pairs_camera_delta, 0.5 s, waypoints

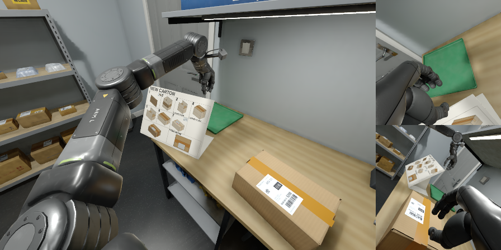R 394 204 269, -25 46 85, -50 -82 29, 23, tips 15 28 124, 23 65 125, 6 65 125, -10 40 66, -22 39 60. L 90 -162 675, -2 85 53, -54 43 -72, 37, tips 16 -26 123, 21 -76 125, 4 -81 125, -12 -81 122, -28 -83 109. Base. Head 39 34. Camera 564, -3 -80 -59

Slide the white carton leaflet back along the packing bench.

R: position x=+1 y=+0 z=+1 rotation rx=+0.1 ry=+0.0 rz=+0.0 grip=+1 thumb thumb_x=+0 thumb_y=-1 thumb_z=+0 index index_x=+0 index_y=+0 index_z=+0 middle middle_x=+0 middle_y=+0 middle_z=+0 ring ring_x=+0 ring_y=+0 ring_z=+0 little little_x=+0 little_y=+1 little_z=+0 | L: position x=-11 y=+49 z=+5 rotation rx=-11.8 ry=-4.3 rz=+6.4 grip=+6 thumb thumb_x=+0 thumb_y=+8 thumb_z=+1 index index_x=+0 index_y=+0 index_z=+0 middle middle_x=+0 middle_y=+5 middle_z=+0 ring ring_x=+0 ring_y=+4 ring_z=+0 little little_x=+0 little_y=+4 little_z=+0 | base forward=+0 left=+0 turn_left=+0.0 | head pan=-0.1 tilt=+0.0
